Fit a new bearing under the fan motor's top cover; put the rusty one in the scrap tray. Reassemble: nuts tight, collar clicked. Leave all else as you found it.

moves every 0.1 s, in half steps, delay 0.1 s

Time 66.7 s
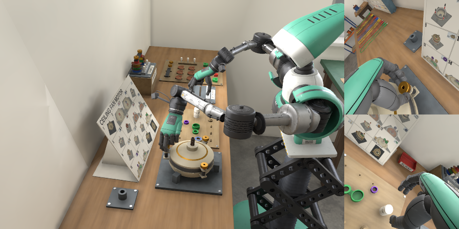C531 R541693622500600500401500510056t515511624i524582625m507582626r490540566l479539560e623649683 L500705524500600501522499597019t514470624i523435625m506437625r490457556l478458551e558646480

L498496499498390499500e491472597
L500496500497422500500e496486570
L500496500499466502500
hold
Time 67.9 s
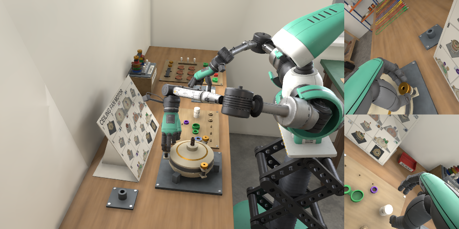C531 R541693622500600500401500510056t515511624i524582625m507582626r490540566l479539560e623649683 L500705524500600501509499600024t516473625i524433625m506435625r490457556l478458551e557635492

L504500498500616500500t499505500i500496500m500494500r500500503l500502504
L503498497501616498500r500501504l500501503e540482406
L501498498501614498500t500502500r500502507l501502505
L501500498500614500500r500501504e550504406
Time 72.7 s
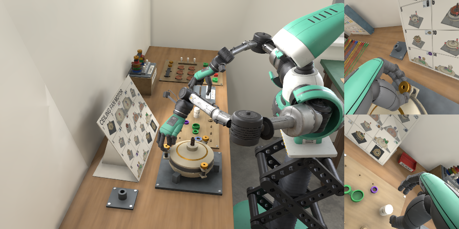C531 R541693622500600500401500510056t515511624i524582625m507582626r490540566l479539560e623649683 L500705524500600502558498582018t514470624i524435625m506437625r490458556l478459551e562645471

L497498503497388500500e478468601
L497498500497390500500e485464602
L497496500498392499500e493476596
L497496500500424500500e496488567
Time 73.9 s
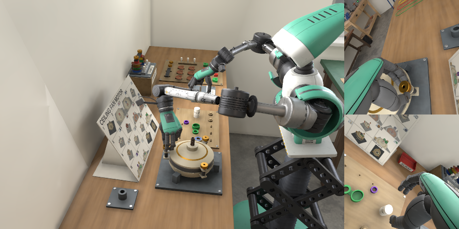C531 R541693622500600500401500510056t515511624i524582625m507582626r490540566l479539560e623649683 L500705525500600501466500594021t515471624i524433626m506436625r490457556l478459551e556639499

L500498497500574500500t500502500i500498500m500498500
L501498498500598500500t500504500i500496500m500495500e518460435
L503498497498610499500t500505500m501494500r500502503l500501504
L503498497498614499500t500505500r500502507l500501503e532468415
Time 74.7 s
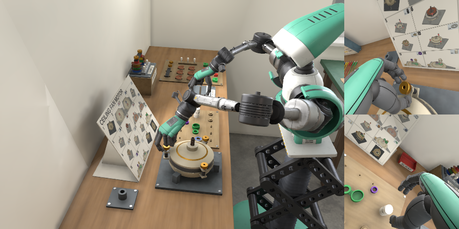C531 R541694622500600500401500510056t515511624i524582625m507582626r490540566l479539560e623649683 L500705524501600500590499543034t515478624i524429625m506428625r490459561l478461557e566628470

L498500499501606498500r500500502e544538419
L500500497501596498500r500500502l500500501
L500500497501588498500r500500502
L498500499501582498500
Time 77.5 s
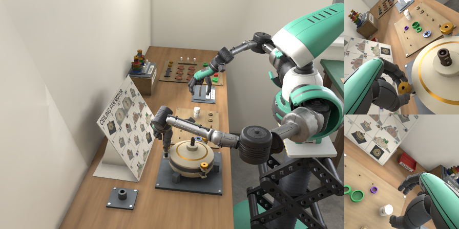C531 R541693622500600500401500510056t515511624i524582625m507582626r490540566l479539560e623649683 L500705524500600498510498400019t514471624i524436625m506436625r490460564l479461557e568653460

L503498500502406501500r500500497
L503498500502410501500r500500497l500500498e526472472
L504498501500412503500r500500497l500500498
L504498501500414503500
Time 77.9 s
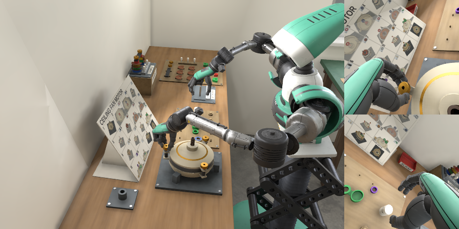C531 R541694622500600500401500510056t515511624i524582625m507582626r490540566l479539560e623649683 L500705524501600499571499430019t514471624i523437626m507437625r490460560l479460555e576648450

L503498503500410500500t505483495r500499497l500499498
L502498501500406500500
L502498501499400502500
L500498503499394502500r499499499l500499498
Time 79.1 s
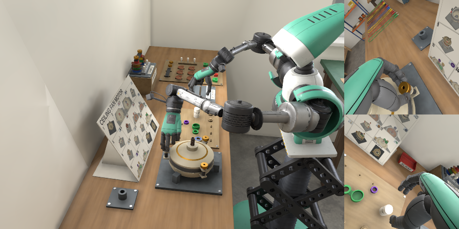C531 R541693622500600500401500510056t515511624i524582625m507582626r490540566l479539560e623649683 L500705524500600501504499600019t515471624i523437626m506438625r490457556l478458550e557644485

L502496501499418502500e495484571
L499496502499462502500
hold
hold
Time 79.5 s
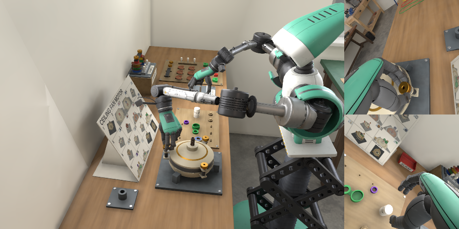C531 R541693622500600500401500510056t515511624i524582625m507582626r490540566l479539560e623649683 L500705524500600500457499590019t515471624i523436626m506438625r490457556l478458550e555640499

Lt503484495m500507497
L500498500500510500500t502492498i499505499m500504499
L500498500500522500500t500501500i500499500m500501500
L500498500500536500500m500499500
L500498500500552500500t499502500i500499500m500498500
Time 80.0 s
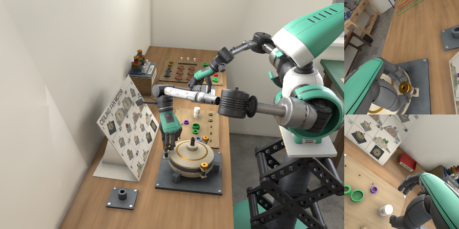C531 R541693622500600500401500510056t515511624i524582625m507582626r490540566l479539560e623649683 L500705524500600500465499594020t516472624i523435626m506437625r490457556l478458550e556639498

L501498498500580500500t499502500i500499500m500498500e513462451
L501500498500602497500t500503500i500497500m500497500
L503498497500612497500t500505500i500494499m500493499r500502503l500501501
L503498497500614500500i500495499r500502506l501502505e535468412
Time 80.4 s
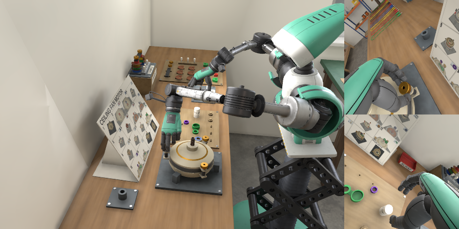C531 R541694622500600500401500510056t515511624i524582625m507582626r490540566l479539560e623650683 L500705524500600501520499598025t515474624i524433626m506434626r490457556l478458550e558632488

L503500497500614500500t500502500m500496500r500502506l500502504
L503500500501614498500r500500503l501501506
L500500500501616498500r500500502l500501504e548510405
L500500500500614500500r500500502l501501504
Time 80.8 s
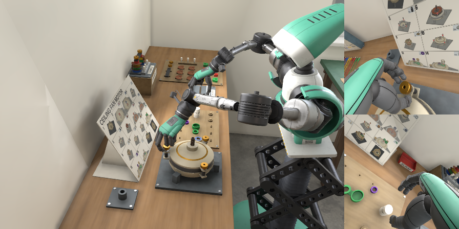C531 R541693622500600500401500510056t515511624i524582625m507582626r490540566l479539560e623649683 L500704524501600500587499549034t515478624i524428625m506428625r490460562l478460555e567629468

L500500497500604500500i500501500r500500502l500500502e541534430
L500502497501592498500r500500502
L497500497501586498500r500500502
L496500499501580498500
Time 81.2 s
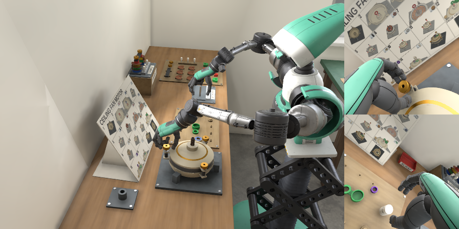C531 R541693622500600500401500510056t515511624i524582625m507582626r490540566l479539560e623649683 L501704524501600499596499473034t515478624i524429625m506428625r490460564l479461559e575634454

L497500500501578498500
L497500500501578498500e494556495
L497500500501584498500e482576506
L498502499501588498500e474572522
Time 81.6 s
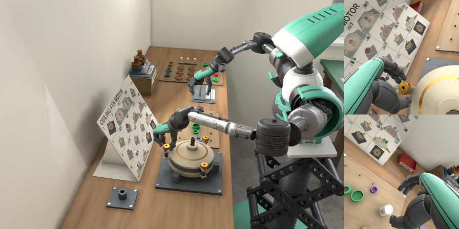C531 R541693622500600500401500510056t515511624i524582625m507582626r490540566l479539560e623649683 L500704524500600499565499424034t515478624i524429625m506428625r490460566l478461559e576642451

L499502502501598498500
L499498502501608498500
L500500503500616500500
L500498503500614500500
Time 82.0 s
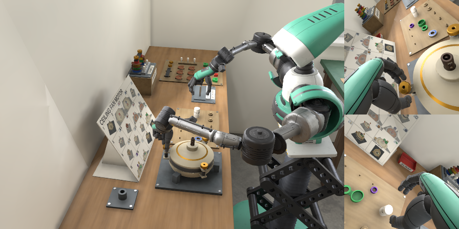C531 R541693622500600500401500510056t515511624i524582625m507582626r490540566l479539560e623649683 L499704524500600499498499400034t515478624i524429625m506428625r490460566l478461559e568653460

L502498501500578500500
L502498501498532499500
L500498497
hold
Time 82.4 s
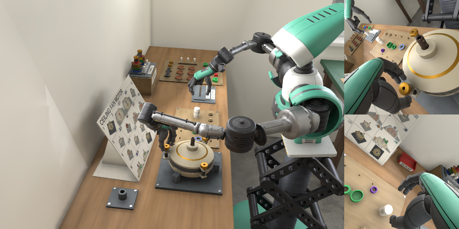C531 R541694622500600500401500510056t515511624i524582625m507582626r490540566l479539560e623649683 L500704524500600501445501417034t515478624i524429625m506428625r490460566l478461559e559655476

Lt500499500i500501500m501501500
Lt500496500i500504500m501505500
L500500500499498502500m500505500
Lt500496500i500504500m500505500
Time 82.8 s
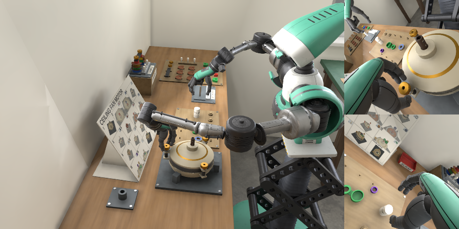C531 R541693622500600500401500510056t515511624i524582625m507582626r490540566l479539560e623649683 L500704524500600500445500417031t515477624i524430625m507430625r490460566l478461559e559655477

L501500498500498500500t500497500i500504500m500505500
L500500500500494500500t499497500i500504500m500505500
L500500500500488500500t499496500i500505500m500501500e504494485
L501500498500458500500t500496499i500502500m500502499
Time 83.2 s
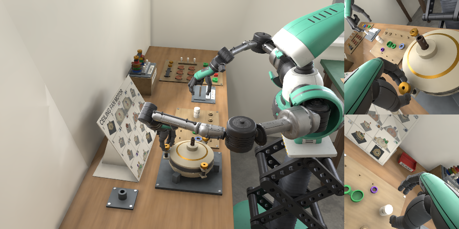C531 R541693622500600500401500510056t515511624i524582625m507582626r490540566l479539560e623649683 L500704524500600499447499415023t515473624i524435625m507435626r490460566l478461559e559655476

L503500497499418502500t501488497i499504499m500505498r500500497l500500498
L504500498500396503500t503482494i498507497m499508496l501500497e559490398
L504498498502390501500t504483495r500500497
L504498501502396501500t504483495i499510497m499510497r500500497l501499498
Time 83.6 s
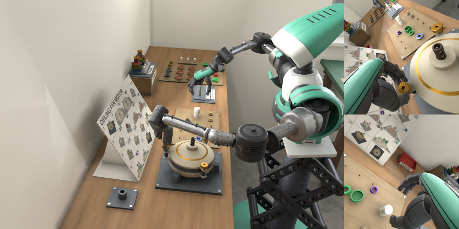C531 R541693622500600500401500510056t515511624i524582625m507582626r490540566l479539560e623649683 L500705524500600498496498400019t514471624i524436625m506436625r490460564l479461558e567653461

L503498503502404501500m500510497r500500497l501500498
L503498503502410501500r500500497l500500498e527474471
L504498501502412501500t505483495r500500497l500500498
L504498501502414501500
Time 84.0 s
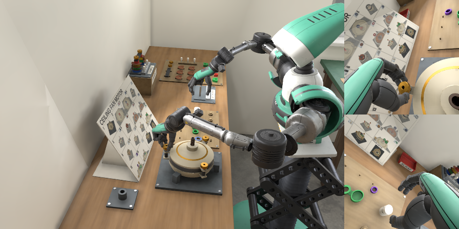C531 R541693622500600500401500510056t515511624i524582625m507582626r490540566l479539560e623649683 L500705524501600499563499422019t514470624i524436625m506437625r490460560l479460555e576649450

L503498503499412502500r500499498l500499498
L503498503499406502500
L502498504499400502500
L500498503499396502500i498511497r499499498l500499498
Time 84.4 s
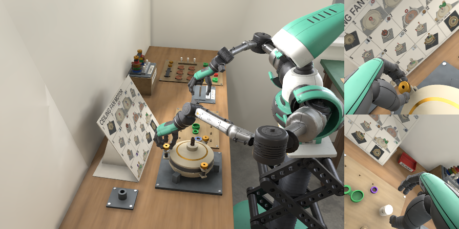C531 R541693622500600500401500510056t515511624i524582625m507582626r490540566l479539560e623649683 L500705524501600500597499477019t514470624i524436625m506436625r490459558l479459553e575646451

L500498503499392502500e448490571
L499496504499388502500
L497496503499388502500r500498499e448498593
L499498502499388502500
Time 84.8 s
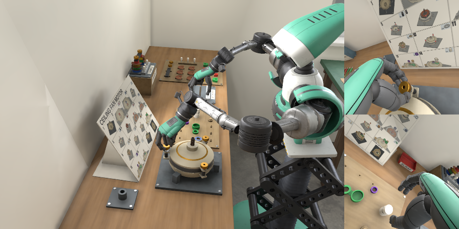C531 R541693622500600500401500510056t515511624i524582625m507582626r490540566l479539560e623649683 L500704524501600501584499554019t516470624i524436626m506437625r490458556l478458551e565645465

L499498502498388499500e463500597
L499500502498390499500e472478599
L499498502497390500500e482466600
L500498500497388500500e489468600
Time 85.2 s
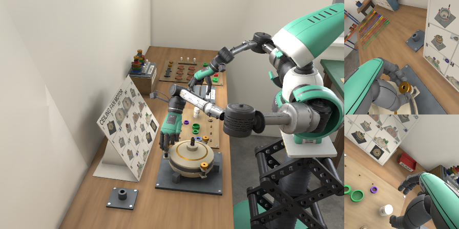C531 R541693622500600500401500510056t515511624i524582625m507582626r490540566l479539560e623649683 L500705524501600502518498598019t516471624i524436626m506438625r490457555l478458551e557644484

L500496500498408499500e496482580
L500496503500454500500e498492543
L502496501500488500500
L501492498
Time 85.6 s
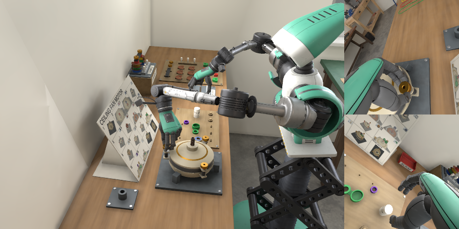C531 R541694622500600500401500510056t515511624i524582625m507582626r490540566l479539560e623649683 L500704525500600501458499591018t517470624i524436626m506438625r490457555l478458551e555639499

L500492500
Lt500483495i498511496m500507497
hold
hold
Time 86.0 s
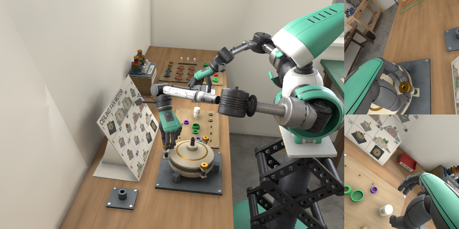C531 R541693622500600500401500510056t515511624i524582625m507582626r490540566l479539560e623649683 L500703525500600501458499591019t517471624i524436626m506438625r490457555l478458551e556639500

L501476496500506500500
L502458486500516500500e507464482
L498462456500542500500
L497478429500570500500
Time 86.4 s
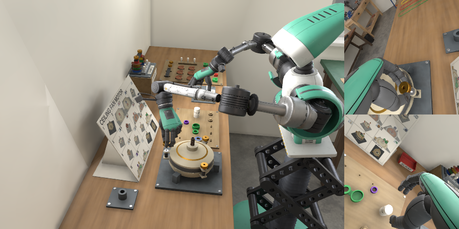C531 R541693622500600500401500510056t515511624i524582625m507582626r490540566l479539560e623649683 L500699523500600501463499593019t515471624i523436625m506438625r490457555l478458551e556635498

L497492422500586500500
L497498429500592500500e543468393
L497502438498594499500
L499502445498594499500e557512386
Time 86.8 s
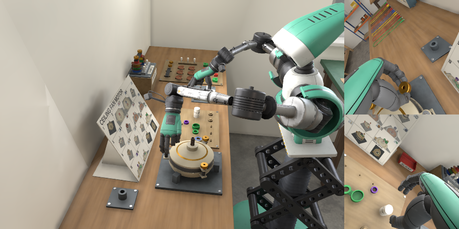C531 R541693622500600500401500510056t515511624i524582625m507582626r490540566l479539560e623649683 L499697508500600501521499598019t515471624i523436625m506438625r490457555l478458551e564627476

L500502448498592499500
L500502448501592498500
L500502448501594498500e581548401
L498502446500592500500
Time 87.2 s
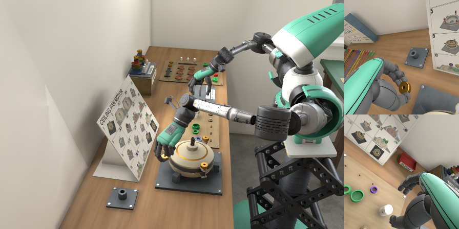C531 R541693622500600500401500510056t515511624i524582625m507582626r490540566l479539560e623649683 L499697497501600501579499561019t515471624i523436625m506438625r490457555l478458551e578631452

L497506448500590500500
L497508451500586500500
L497516453501582498500
L498526456501578498500
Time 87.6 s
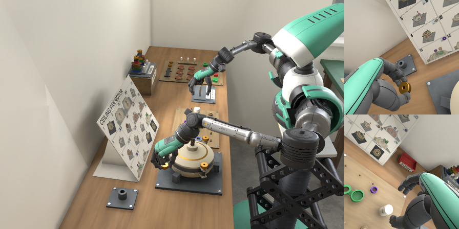C531 R541693622500600500401500510056t515511624i524582625m507582626r490540566l479539560e623649683 L499699485501600499600499498019t515471624i523436625m506438625r490457555l478458551e593641438

L497538463501576498500
L498554475501578498500
L499566486500576500500e470532514
L498578493502558501500e472534515
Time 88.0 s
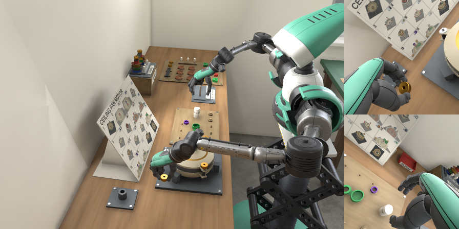C531 R541693622500600500401500510056t515511624i524582625m507582626r490540566l479539560e623649683 L499707477502600500583499444019t515471624i523436625m506438625r490457555l478458551e595646437

L501586498502534501500e472528515
L502570501502516501500
L503554500
L500526500
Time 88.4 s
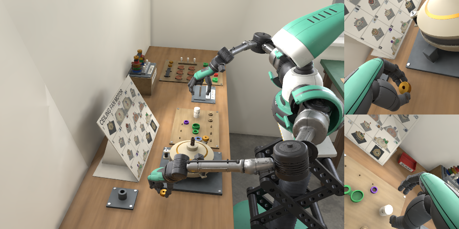C531 R541693622500600500401500510056t515511624i524582625m507582626r490540566l479539560e623649683 L498724476501600500563499422019t515471624i523436625m506438625r490457555l478458551e589652440

L500508500
hold
L502498501
hold
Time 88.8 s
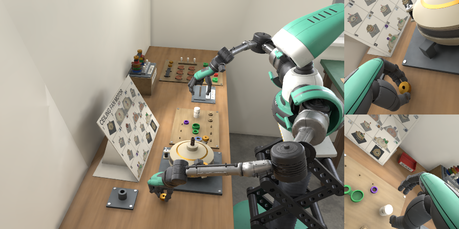C531 R541693622500600500401500510056t515511624i524582625m507582626r490540566l479539560e623649683 L498727476501600500563500422019t515471624i523436625m506438625r490457555l478458551e588653440

L500502500
L500506500
L500508500
L500506500
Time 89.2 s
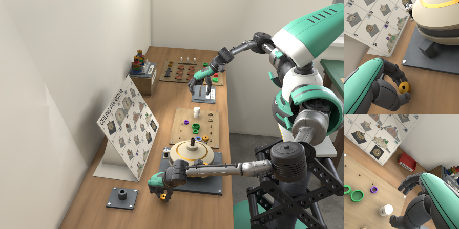C531 R541693622500600500401500510056t515511624i524582625m507582626r490540566l479539560e623649683 L498728476501600500563499422019t515471624i523436625m506438625r490457555l478458551e588654440

L502506501
L502506501
L500498500
hold
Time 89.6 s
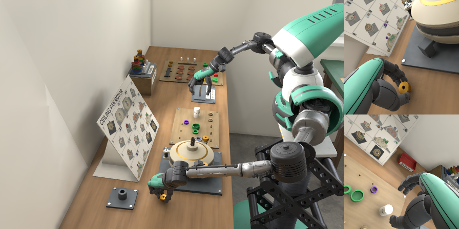C531 R541693622500600500401500510056t515511624i524582625m507582626r490540566l479539560e623649683 L498729476500600500563500422018t515471624i523436625m506438625r490457555l478458551e588654440

hold
hold
hold
Lt501482494m500506498
